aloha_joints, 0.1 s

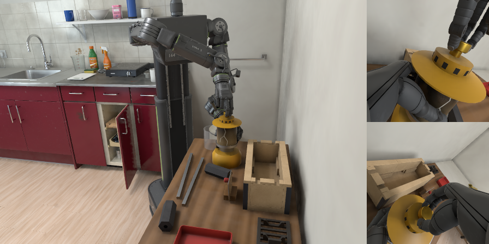R joints 99 6 -121 82 64 -65 103, 591 4 221, -1 0 -100, 97 -26 -1, 21, tips 13 24 104, 20 58 105, 5 59 105, -8 34 51, -18 34 46. L joints 14 5 -40 85 138 46 -47, 588 7 121, 68 -57 -47, -65 -76 -1, 75, tips 13 4 105, 18 -83 105, 4 -83 105, -10 -80 102, -24 -79 90. Torso joints 815. Base. Camera 1563 -507 624, -88 30 -37, 34 94 -5
[0.252, 0.079, -0.691, 1.488, 2.403, 0.800, -0.815, 0.93, 0.013, 0.004, 0.105, 0.018, -0.083, 0.105, 0.004, -0.083, 0.105, -0.010, -0.080, 0.102, -0.024, -0.079, 0.090, 1.729, 0.103, -2.111, 1.429, 1.110, -1.139, 1.805, 0.27, 0.013, 0.024, 0.104, 0.020, 0.058, 0.105, 0.005, 0.059, 0.105, -0.008, 0.034, 0.051, -0.018, 0.034, 0.046, 0.815, 0.000, 0.000, 0.000]

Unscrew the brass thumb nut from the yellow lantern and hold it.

[0.252, 0.078, -0.691, 1.485, 2.405, 0.798, -0.814, 0.74, 0.011, -0.013, 0.106, 0.018, -0.074, 0.106, 0.004, -0.078, 0.106, -0.011, -0.077, 0.103, -0.024, -0.079, 0.090, 1.717, 0.282, -2.076, 1.531, 1.051, -0.784, 1.268, 0.08, 0.013, 0.035, 0.101, 0.019, 0.051, 0.104, 0.005, 0.052, 0.103, -0.008, 0.034, 0.049, -0.018, 0.034, 0.044, 0.814, 0.000, 0.000, 0.000]
